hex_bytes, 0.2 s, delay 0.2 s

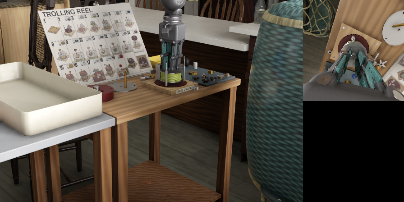R 74 387 1527, 0 100 0, -78 0 63, 22. Camera 473, 0 33 95, 100 -1 0

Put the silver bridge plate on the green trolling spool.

8438396D9807803800A52
